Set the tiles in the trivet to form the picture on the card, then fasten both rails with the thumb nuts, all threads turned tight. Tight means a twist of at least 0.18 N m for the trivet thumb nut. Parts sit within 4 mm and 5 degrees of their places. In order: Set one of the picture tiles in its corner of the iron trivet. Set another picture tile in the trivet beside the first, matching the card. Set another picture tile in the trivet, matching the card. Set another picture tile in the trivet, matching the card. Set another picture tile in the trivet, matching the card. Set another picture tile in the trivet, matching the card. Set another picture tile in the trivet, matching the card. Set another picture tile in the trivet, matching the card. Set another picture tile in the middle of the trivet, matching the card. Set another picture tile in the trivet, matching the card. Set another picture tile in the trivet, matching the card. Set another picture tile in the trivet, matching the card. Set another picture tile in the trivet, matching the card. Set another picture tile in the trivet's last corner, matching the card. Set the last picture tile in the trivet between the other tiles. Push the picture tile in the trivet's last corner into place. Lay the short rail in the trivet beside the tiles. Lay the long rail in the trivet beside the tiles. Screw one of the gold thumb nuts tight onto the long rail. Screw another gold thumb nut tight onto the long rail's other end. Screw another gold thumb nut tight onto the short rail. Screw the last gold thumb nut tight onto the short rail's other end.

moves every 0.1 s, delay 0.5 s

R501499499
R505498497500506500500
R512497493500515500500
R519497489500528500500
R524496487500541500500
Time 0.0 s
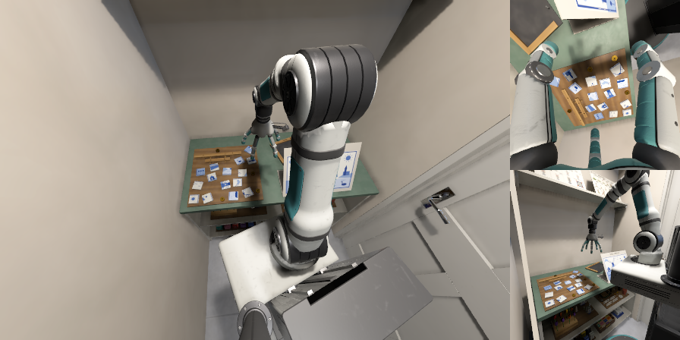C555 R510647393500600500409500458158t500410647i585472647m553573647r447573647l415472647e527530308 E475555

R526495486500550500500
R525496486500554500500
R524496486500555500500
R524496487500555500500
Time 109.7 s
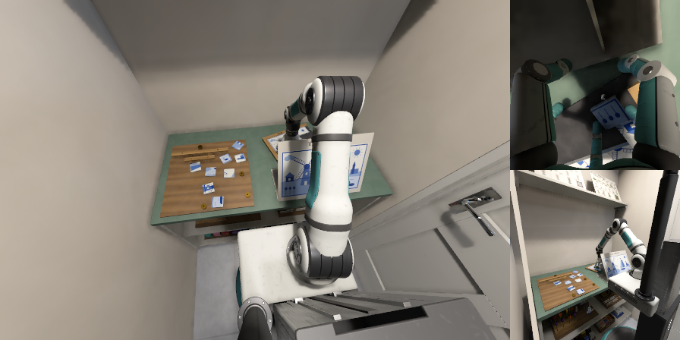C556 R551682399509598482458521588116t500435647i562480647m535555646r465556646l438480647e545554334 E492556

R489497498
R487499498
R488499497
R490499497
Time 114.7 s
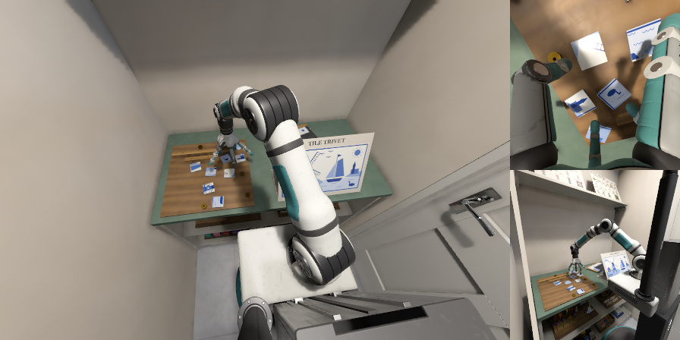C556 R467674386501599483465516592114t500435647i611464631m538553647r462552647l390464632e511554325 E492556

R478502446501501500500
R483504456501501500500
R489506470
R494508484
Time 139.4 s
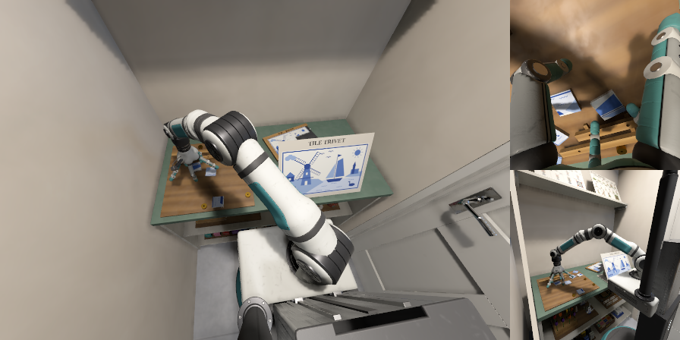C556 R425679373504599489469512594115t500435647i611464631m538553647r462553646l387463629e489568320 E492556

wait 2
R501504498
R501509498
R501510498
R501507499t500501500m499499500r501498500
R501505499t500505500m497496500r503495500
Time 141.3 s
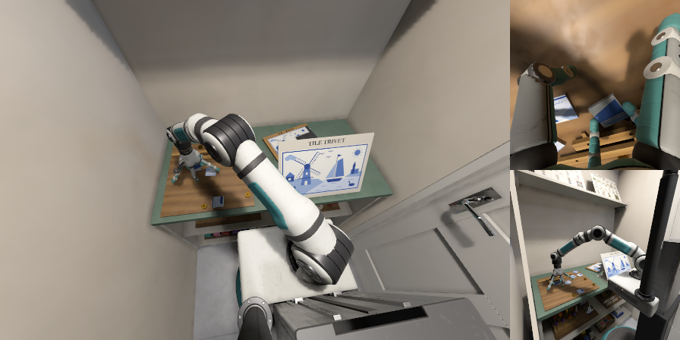C556 R424684374503599489469511594094t500447646i610464632m534545646r466545646l388464630e488571322 E492556

R501483499t500499500m495501500
R501488499r505500500
R501495499m495499499r505499500
Rm494499499r506498500
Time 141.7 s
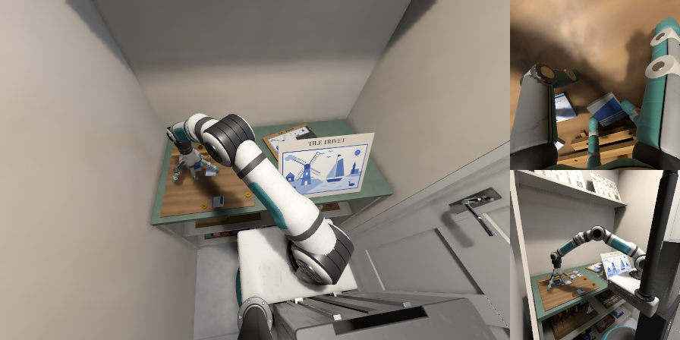C556 R425684374504599489469512594092t500448646i611464631m534543647r466543646l388464630e488571321 E492556

hold
Rm494499499r507498499
R501497499t500498500m495500499r506499499
R503492500
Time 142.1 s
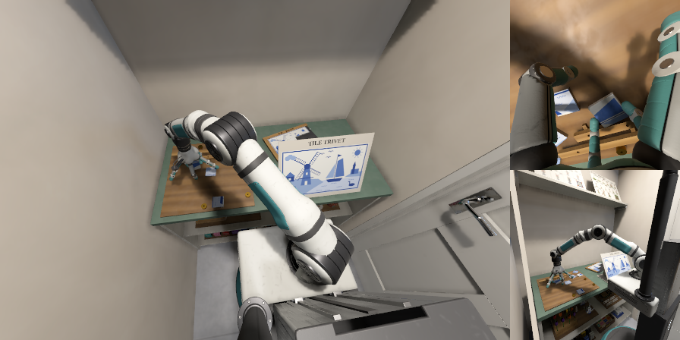C556 R424679374504599489469512594095t500447647i612464629m533545647r466545647l387463629e489569321 E492556

R508488502500499500500m494500499
R522487507500496500500
R536489513500493500500
R549492519500490500500
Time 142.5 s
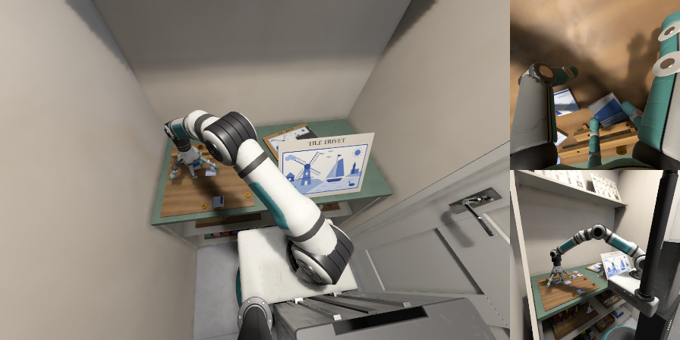C556 R425679374504599488469512594094t500446647i613464629m533545647r467545647l387463629e489569321 E492556

R557494521500487500500r506500499
R561496522500484500500m493498500
R562497523500483500500r507500499
R561498523501482499500
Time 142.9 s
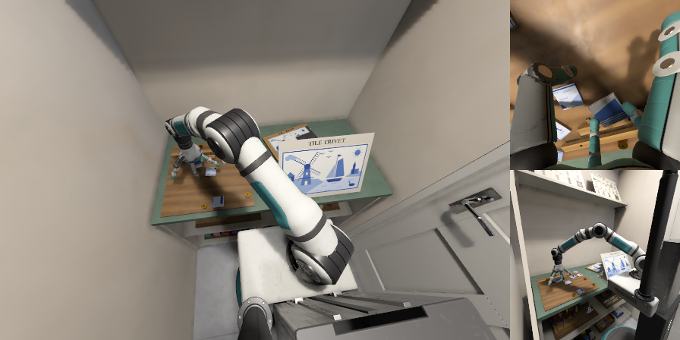C556 R431675377504599489465512593096t500445647i613463629m534546646r467545647l387463629e494563321 E492556

R561499522501481499500r507499500
R560499522500480500500
R561499522500480499500m493498500
R561498523501480499500r508498500
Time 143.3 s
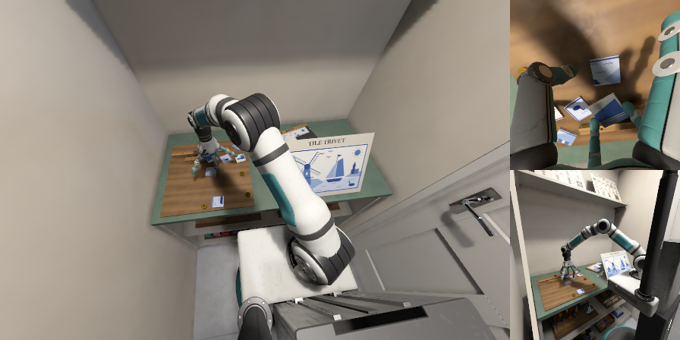C556 R455674386506599489446512583096t500445647i613463629m533545646r466545646l387463629e506557324 E492556

R561499523501479500500
R561499522500478500500
R561499522500478499500m492498499r508498499
R561498522501479499500
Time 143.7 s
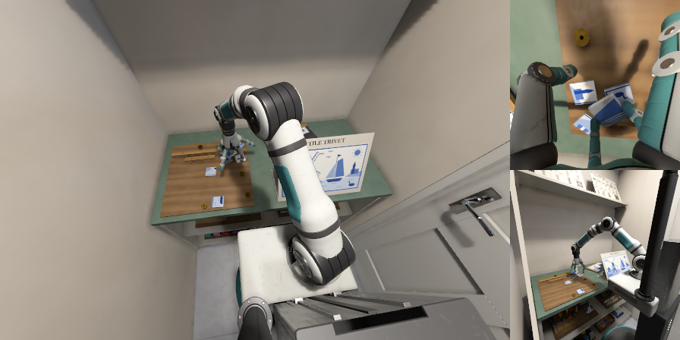C556 R482674397509599492424512564096t500445647i613463629m533545647r466546647l387463629e517553327 E492556

R561499522501479499500r508498499
R561499523500479500500r508498499
R561499523500479500500
R561499522501480499500
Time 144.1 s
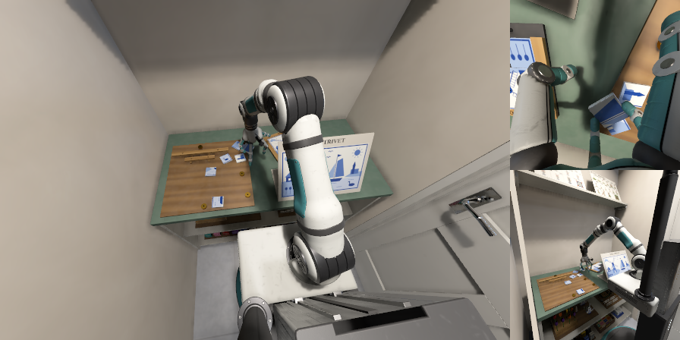C556 R508674407510599495408512537096t500445647i613463629m533545647r467545647l387463629e528553331 E492556

R561499522501481499500
R561499522501482500500r509498499
R560499523501483500500
R559501522501485499500
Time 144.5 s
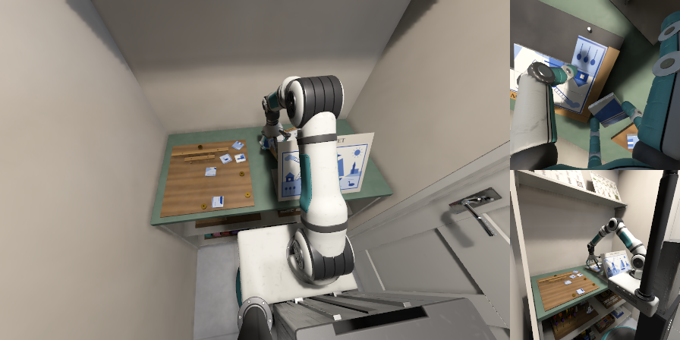C556 R534674418511599499401511506096t500445647i613463629m533545647r467545647l387463629e539555335 E492556

R557502520500486499500
R546503516500489500500m491498499
R532504512501493500500
R518506506501496499500
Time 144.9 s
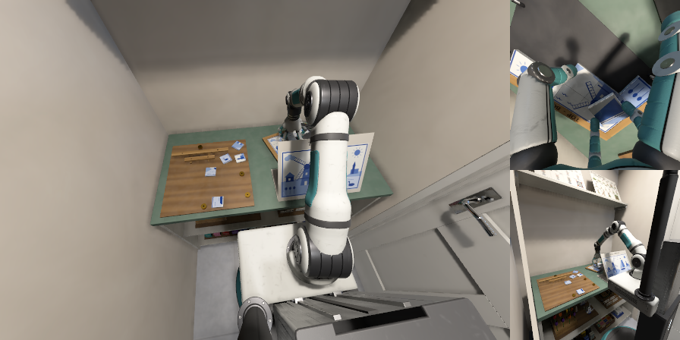C556 R561674428511599503403511477096t500445647i613463629m533545647r467545647l387463629e550560339 E492556

R508507502501498499500
R502504500
hold
R499499499500500500500
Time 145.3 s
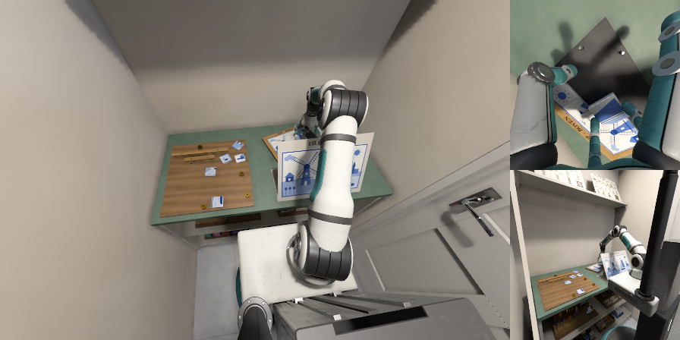C556 R582675437510599504409511460095t500445647i613463629m533545647r467545647l387463629e559569344 E492556

hold
Rr509498499
R500499499m490498499
R500500499
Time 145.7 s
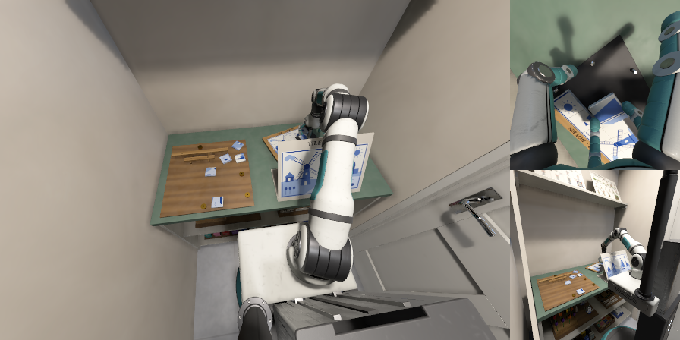C556 R586678438511599506410512457095t500445647i613463629m533545647r467545647l387463629e560571345 E492556

R499505498r510498499
R497510498
R498511498
R499509498
R500505499
R500502499t500498500m491500499r509499499
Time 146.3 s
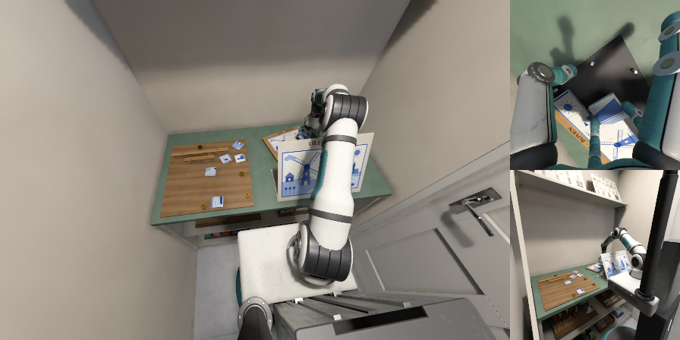C556 R586679438511599505410512457095t500445647i613463629m533545647r467545647l387463629e560571345 E492556

Rt500495500m493503500r506502500
Rt500491500m496507500r504506500
Rt500492500m498509500r502508500
Rm499508500r502508500
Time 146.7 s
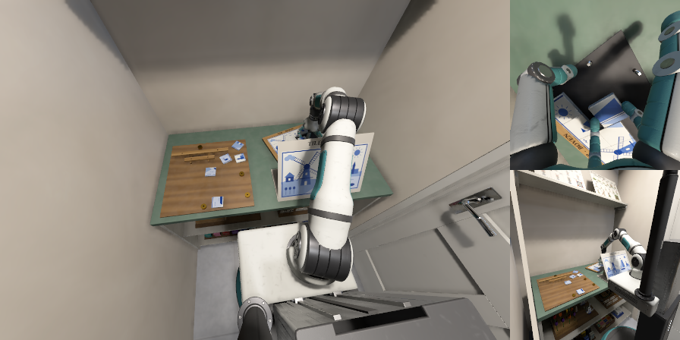C556 R585683438511599505410512457095t500445647i613463629m533545647r467545647l387463629e560573346 E492556

Rm499505500r501506500
Rm500504499r500505499
Rr499504499
Rm500502499
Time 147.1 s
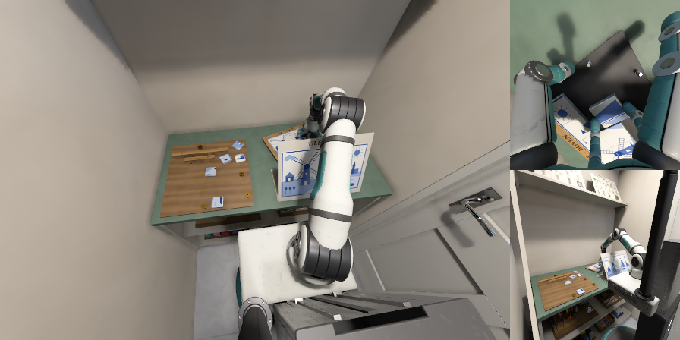C556 R585683438511599505410512457107t500437647i613463629m534551647r466550647l387463629e560573346 E492556

Rm500501500
R501498500501500501500m501501500r498499500
R507496501507500504500m501500500r497497501
R513494501513500506500m503498501
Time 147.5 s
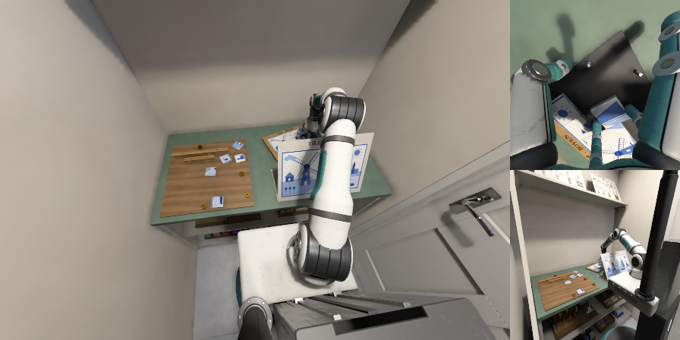C556 R585683438511599505410512457115t500435647i613463629m535556646r465555646l387463629e560573346 E492556

R508494503511501504500m503497501
R499497505m502497500
R492500508m501498500r500499500
R490500509
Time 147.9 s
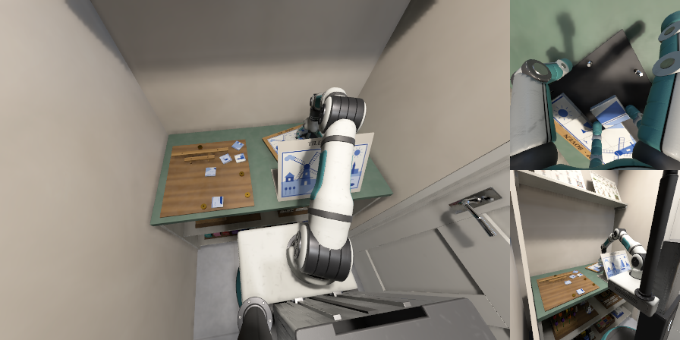C556 R586683438508599509410512458116t500435647i613463629m535557646r463555646l387463629e562571345 E492556

R491499508
R493498507
R496499503
hold
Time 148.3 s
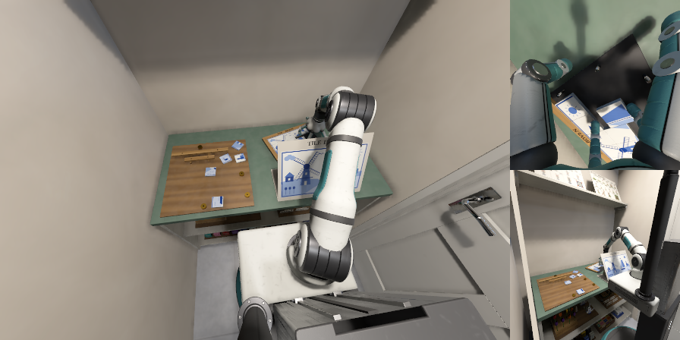C556 R587682441505598519409512459115t500435647i613463629m538553647r462554647l387463629e563569343 E492556

hold
R502498498m497501500
R503498496
R503495496
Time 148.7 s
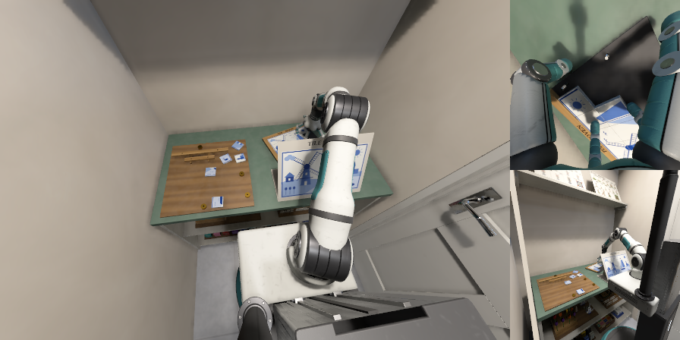C556 R583682444505598518409512459115t500435647i613463629m540553647r462553647l387463629e561571345 E492556

R503492497
R502488498m500499500
R499486498
R493486496m501499500
R484489492
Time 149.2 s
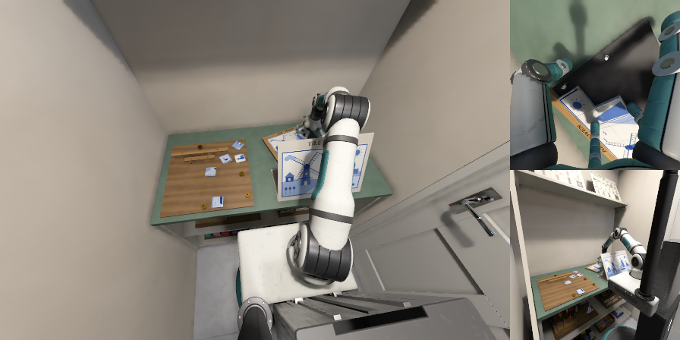C556 R584682443505598519409512459115t500435647i613463629m538554647r462553647l387463629e562570344 E492556

R470491487499500501500
R457495482498500501500
R448496478497501500500
R444497477497502501500
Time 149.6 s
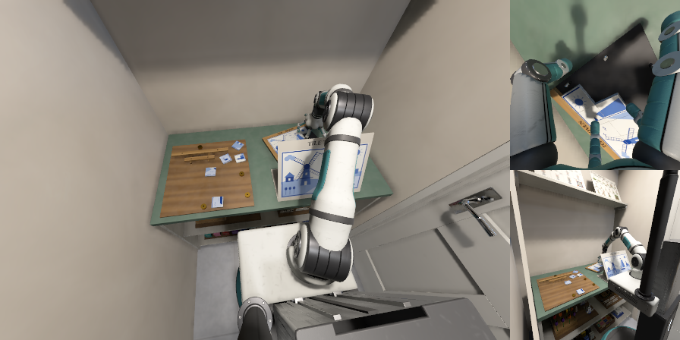C556 R584677443505598519409512460115t500435647i613463629m538553647r462553647l387463629e561567342 E492556

R443498476496502501500
R444499476496501501500
R444499476496501502500
R443499476496502502500
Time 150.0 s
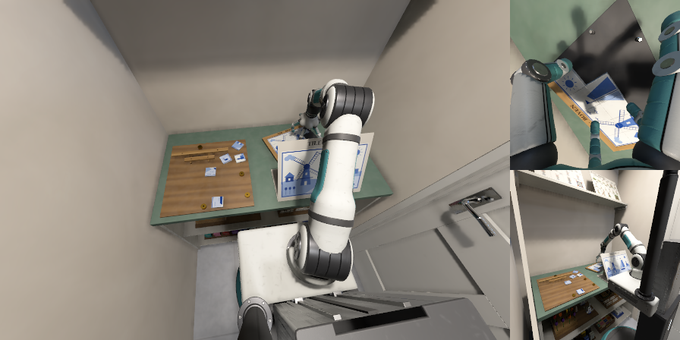C556 R570674436504598517409511460115t500435647i613463629m539553647r462553647l387463629e553559338 E492556

R443499476496502502500
R444500476496502502500
R444500477496502502500
R445501477496501502500
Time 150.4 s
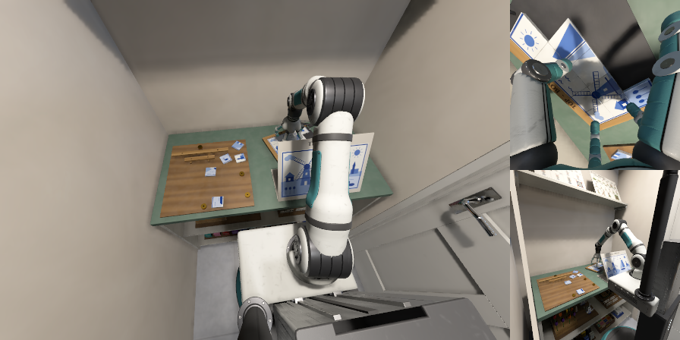C556 R545674426504599512408508461115t500435647i613463629m539553647r462553647l387463629e543553334 E492556

R446503477496501502500
R450505478497501501500
R462508483498501501500
R475510489
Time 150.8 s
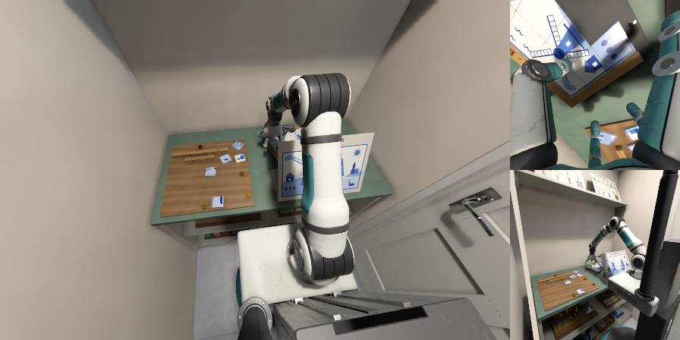C556 R520674416502600506407504464115t500435647i613463629m539553647r462553647l387463629e532551330 E492556

R488510495499500501500
R497509498499500501500
R501505499
hold
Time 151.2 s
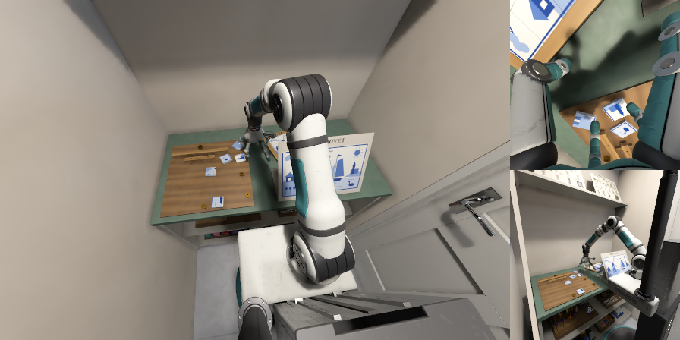C556 R497676406501600502406502466115t500435647i613463629m539553647r462553647l387463629e523552328 E492556

hold
hold
R502505500
R503510501
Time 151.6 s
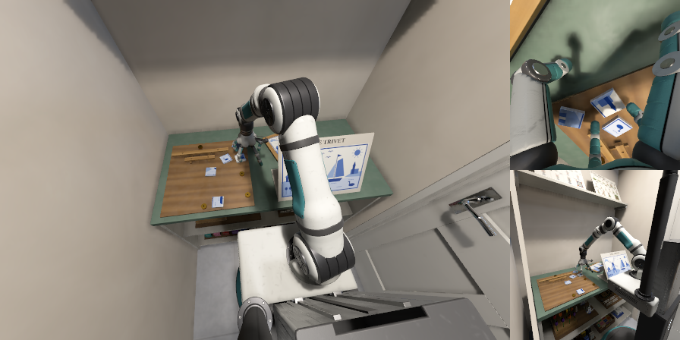C556 R492680404500600500406500466115t500435647i613463629m539553647r462553647l387463629e521554330 E492556

R502510500
R501507499t500501500m499499500r500499500
R501505499t500505500m497496500r503496500
R501503500t500508500m495493500r505493500
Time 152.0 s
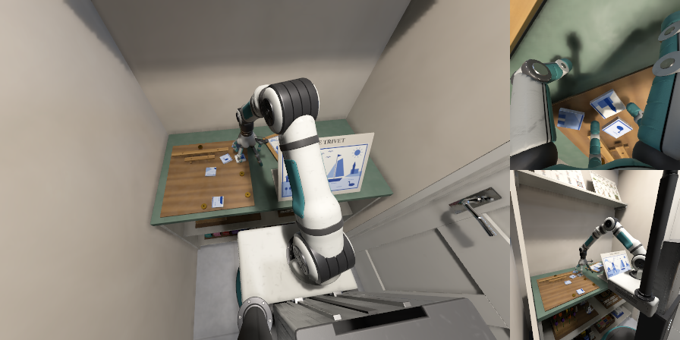C556 R492681404500600500406500466115t500435647i613463629m539553647r462553647l387463629e521554330 E492556

R501502500t500510500m494492500r506491500
R501501499t500500499i500500501m499499500r501499500
R500501498t500505500i498500502m496495500r504494500l502501502
R500501498t500509499i495502504m494492499r507491499l505502505
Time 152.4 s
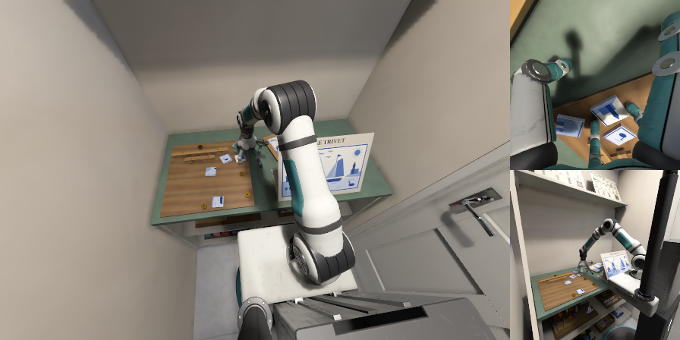C556 R492685404500600500406500466112t500436647i613463629m538552647r462552647l387463629e521556332 E492556

R499501498t500512499i494502505m492491499r508490499l506502505
R499501498t500513498i494502505m490488498r510488498l506502505
Rt500496500i504499497m497501500r503500500l496499496
Rt500492501
